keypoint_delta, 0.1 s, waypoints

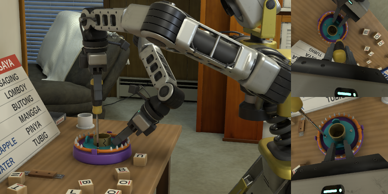R -76 471 1333, -72 68 14, 20 0 98, 26. L -132 325 1298, 2 100 1, 20 1 -98, 32. Base. Camera 522, 0 25 97, 100 -1 0

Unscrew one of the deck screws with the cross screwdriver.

R500501500503502509499502490 L501502499515499521481499484 B500500500
